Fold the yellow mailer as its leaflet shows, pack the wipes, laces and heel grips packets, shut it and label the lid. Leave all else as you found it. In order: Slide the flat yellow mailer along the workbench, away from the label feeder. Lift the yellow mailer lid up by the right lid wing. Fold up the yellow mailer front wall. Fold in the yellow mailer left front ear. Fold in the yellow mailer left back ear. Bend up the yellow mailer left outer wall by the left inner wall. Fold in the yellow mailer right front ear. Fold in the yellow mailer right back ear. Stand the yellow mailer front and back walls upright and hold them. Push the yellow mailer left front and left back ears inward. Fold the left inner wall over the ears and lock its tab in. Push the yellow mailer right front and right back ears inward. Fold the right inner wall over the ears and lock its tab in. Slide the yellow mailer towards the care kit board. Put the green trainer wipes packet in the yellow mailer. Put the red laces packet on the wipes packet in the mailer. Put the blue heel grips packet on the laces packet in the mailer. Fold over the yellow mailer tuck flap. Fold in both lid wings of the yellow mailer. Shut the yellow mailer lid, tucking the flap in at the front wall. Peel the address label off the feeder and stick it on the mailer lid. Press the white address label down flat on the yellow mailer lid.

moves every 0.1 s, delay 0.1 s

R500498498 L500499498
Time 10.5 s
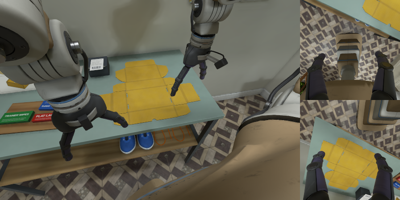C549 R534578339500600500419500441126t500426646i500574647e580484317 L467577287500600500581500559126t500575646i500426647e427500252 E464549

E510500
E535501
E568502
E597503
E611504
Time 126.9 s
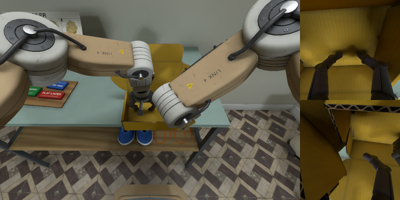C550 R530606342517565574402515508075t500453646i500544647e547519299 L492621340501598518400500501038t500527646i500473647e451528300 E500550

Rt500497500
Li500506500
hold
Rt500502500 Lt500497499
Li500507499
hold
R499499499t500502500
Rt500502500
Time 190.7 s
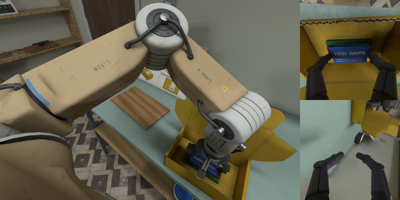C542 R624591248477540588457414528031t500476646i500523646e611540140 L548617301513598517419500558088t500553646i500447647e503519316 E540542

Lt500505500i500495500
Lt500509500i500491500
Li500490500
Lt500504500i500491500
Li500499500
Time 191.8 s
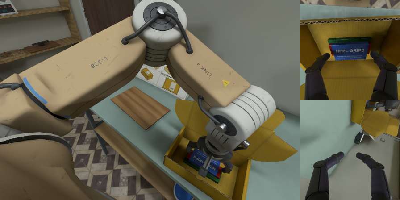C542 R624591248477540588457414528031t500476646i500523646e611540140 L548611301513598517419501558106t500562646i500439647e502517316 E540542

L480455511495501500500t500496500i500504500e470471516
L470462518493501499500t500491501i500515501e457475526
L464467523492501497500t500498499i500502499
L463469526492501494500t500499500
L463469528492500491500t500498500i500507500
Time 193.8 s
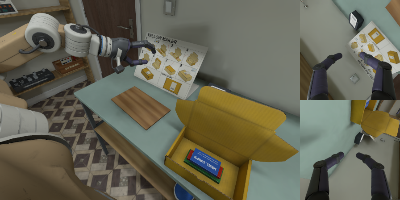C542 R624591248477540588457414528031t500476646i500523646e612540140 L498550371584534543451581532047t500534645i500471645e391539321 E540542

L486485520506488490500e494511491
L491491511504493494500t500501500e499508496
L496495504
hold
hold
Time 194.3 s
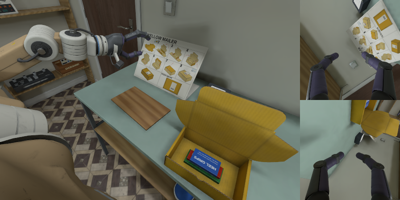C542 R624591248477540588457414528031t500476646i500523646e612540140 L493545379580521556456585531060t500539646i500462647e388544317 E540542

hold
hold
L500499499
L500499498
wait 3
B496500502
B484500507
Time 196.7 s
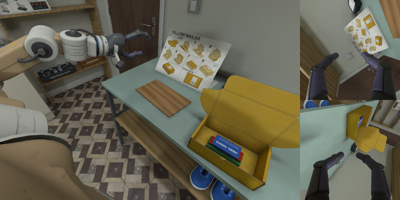C542 R625591248477540588457414528031t500476646i500523646e612540140 L493545379580521556457585531060t500539646i500462647e388544317 E540542

E466504
E432508
E402512
E384515
E385515
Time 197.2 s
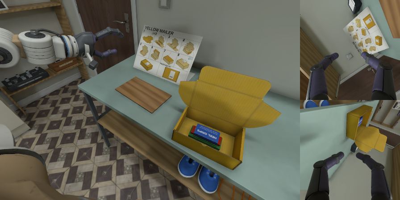C544 R617591276458540581452414518031t500476646i500523646e629540167 L460544374566521572451585521060t500539646i500462647e371544290 E527544

E404512
E438508
hold
hold
hold
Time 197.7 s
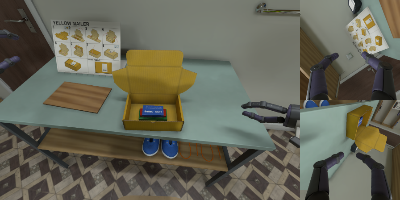C547 R584589324426540554449414495031t500476646i500523646e643539232 L399543342527521594447585496060t500539646i500462647e357542227 E501547

hold
hold
hold
R490498502504494495500 L508501505492505493500i500501500
R481497506508487491500t500501500 L515504511485510486500t500495499i500507499
R477498509510484490500t500504499i500494499 L519507515481512483500t500497500i500503500
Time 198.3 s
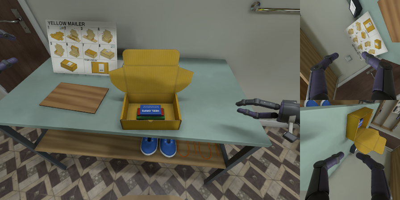C547 R579589326424542550446417487031t500476646i500523646e642538236 L400544343532526591453588492060t500539646i500462647e357541228 E500547

R477500509510484490500t500501500i500500501 L521508515480511483500t500492499i500512498
R478500508511484490500i500499500 L522507514480510484500t500500501i500501500
R478500508511484490500 L522506513480509484500t500494499i500510499
R477500508510484491500 L523506512479508484500t500500501i500497501
R475500508510483491500 L524506512478508484500t500499500i500499501
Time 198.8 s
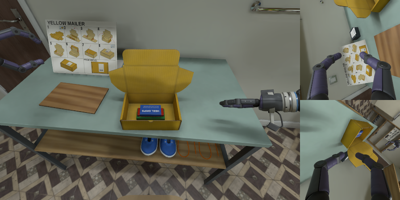C547 R567590330419548535441433455027t500478646i500522646e640536251 L412549350558542570477591464044t500532646i500472646e358529244 E500547

R475500508511483491500 L525506512479507484500t500500501
R476500508512484492500t500501500i500499500 L526506511479506483500t500499500i500501500
R477500507511484492500 L526505510479506483500t500496499i500507499
R476500506511484492500e481488530 L527505509479506483500t500499500i500501500
R476500507512484492500 L527505509480505482500t500493499i500508499
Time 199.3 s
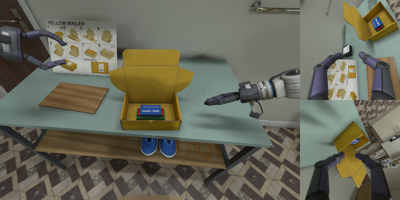C547 R554591335419555519451454426026t500479646i500521646e633533267 L426553356579544543496573432041t500530646i500473646e366523263 E500547

R477500507512484493500t500501500i500499500 L527506508480505482500t500498500i500500501
R476501506512483493500 L528506508479505482500t500496499i500507499
R477502506512484493500 L528506507480504482500t500501500i500499500
R477502506512484493500 L528506506480504481500t500500501i500499500
R478502505512484493500 L527506505480503482500
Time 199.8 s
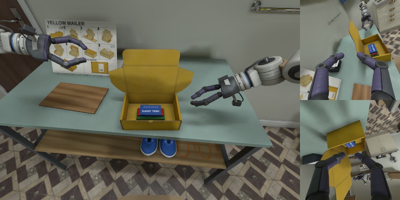C547 R541593338422563508472478407024t500480646i500520646e621528281 L441556360594527521508541409033t500526645i500477646e377530280 E500547

R480502504512485494500 L526506505481503482500
R483503504510487494500 L523506503484502484500
R486503503508488495500 L520506501486502486500
R489502502507490496500 L516504500488501489500
R494500500 L509501499493501494500
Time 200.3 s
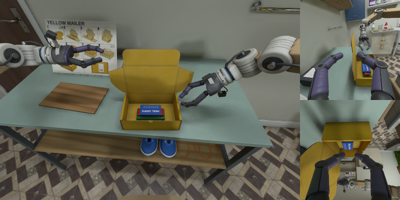C547 R532595341428570500497497400024t500480646i500520646e609524290 L454560362599503510510507401035t500527646i500475646e389544289 E500547

R498499499502499499500
L502499498500500499500
L501499498
hold
hold
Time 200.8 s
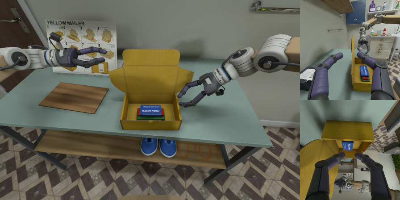C547 R531595341429571500500500400024t500480646i500520646e607523291 L455560362600500510510502401035t500527646i500475646e391547291 E500547

hold
R501499498 L501498497
L501497497
R501498498
hold
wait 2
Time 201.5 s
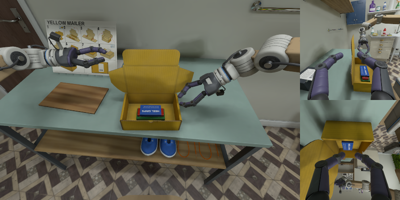C547 R531595341429571501499500400024t500480646i500520646e608523291 L455560362600500510510502401035t500527646i500475646e391547290 E500547

R500504499 L512499497
R500509499 L524499497
R500511499 L530499498
R500511499 L530499498t500499499
R500511498 L527498498501500500500t500494498i500507498
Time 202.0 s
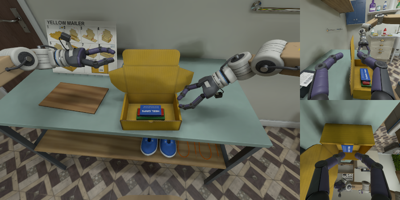C547 R531599341429571500499500400024t500480646i500520646e607525291 L465560362600500510510502400035t500527646i500475646e392548291 E500547

R500511498 L525498498t500496499i500504500
R500509499 L521498498t500491498i500513497
R500508499 L517499498t500498501i500502501
R500506499 L513499497t500493498i500510497e504500502
R500507498 L510498498t500499502i500500502
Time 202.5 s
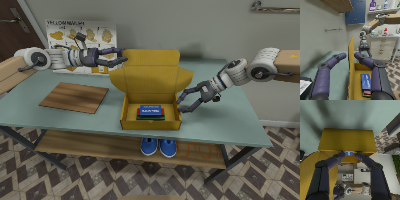C547 R531604341429570501500500400023t500480645i500520646e606529292 L476560362600500510510503400019t500519645i500483645e396550293 E500547

Rt500498501 L506498498t500497501i500502501
Ri500501501 Li500500502
Lt500496500i500503501
Lt500495500i500504500
Rt500498501 L500499499t500495500i500505500
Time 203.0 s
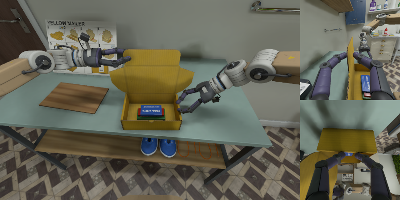C547 R531605341429570501500500400023t500480646i500520646e606530293 L479560362600500510510503401012t500515646i500486647e397550293 E500547

Ri500501502 Lt500495500i500505500
Lt500495500i500505500
Rt500497501 Lt500495500i500505500
Ri500502502 Lt500495500i500505500
Lt500489494i500517491
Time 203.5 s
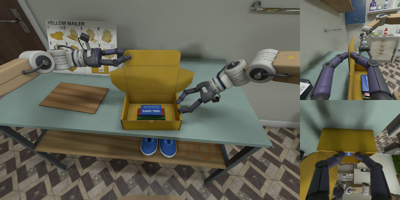C547 R531605341429570500500500400023t500480646i500519646e606530293 L478560362600500510510503401000t500508647i500491647e397550294 E500547

Lt500478486i500533478
L501499498502500501500t500470478i500544464
L500499494510500501500t500471480i500542466
Rt500497500i500503501 L499500490519500502500t500471480i500543466
L499501487524500502500
Ri500503502 L499502488524500502500
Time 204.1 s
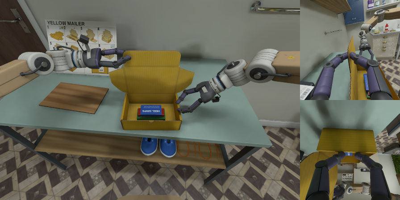C547 R531605341429570500500500400023t500480646i500519646e606530293 L479560360600500510509517402000t500505645i500493646e394551292 E500547

Rt500497501i500504502 L499502488524500503500
L499503488525500503500
R501505499 L499504488524500503500
L499505490524500503500
Ri500505502 L499507491525500503500
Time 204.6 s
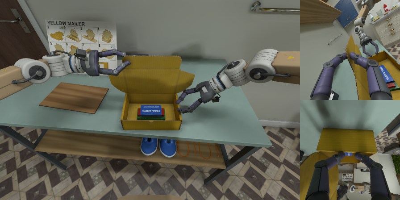C547 R531605341429570500500500400023t500479646i500519646e606530293 L479561354599500510508558419000t500505645i500493646e389551289 E500547

L499508492525500503500
Rt500497501 L499510492524500503500
L499511493524500503500
L499513494525500503500
Ri500506502 L499514495525500503500
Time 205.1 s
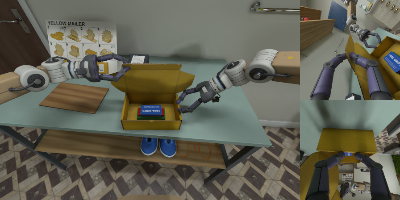C547 R531605342429570500500500400024t500479646i500519646e606530294 L479564350600499510505588453000t500505645i500492646e386551287 E500547

L499514496524500503500
L499513497524499504500
Ri500506503 L499512499524499504500
L499511501525500503500e505499504
L499511502525500503500
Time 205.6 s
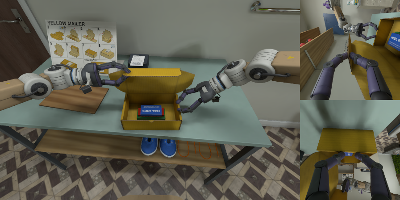C547 R531605342429570500500500400024t500479646i500520646e606530294 L479570348600499510501600496000t500505645i500493646e386552287 E500547

L499511503524499503500
Rt500497501 L499515508524499503500
Ri500507502 L499517513524499503500
L499517517525499503500
L499515517522499503500
